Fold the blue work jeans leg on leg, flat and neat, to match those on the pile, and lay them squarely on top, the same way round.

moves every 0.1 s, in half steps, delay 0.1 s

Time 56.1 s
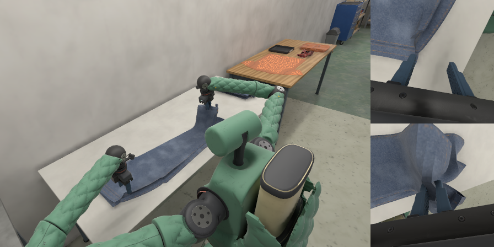C534 R530690580519596521564472572013e641667579 L416711429499600500575501433057e382667308

R472486468507500492500e455452511
R474486468507500492500e453452509
R474488468506500494500e453454507
R476490470506500494500e457458507
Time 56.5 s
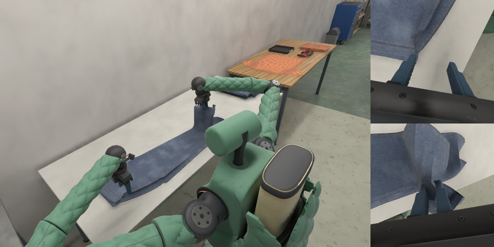C534 R524687573524594526562465570013e633657581 L416711429499600500575500433057e382667308

R478492472506500494500e455464507
R482494475506500496500e460466503
R485496479504500496500
R491496485
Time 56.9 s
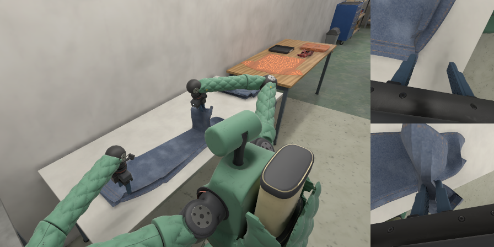C534 R519686568527591530561459568013e626649581 L416711429499600500575500433057e382667308

hold
hold
hold
hold
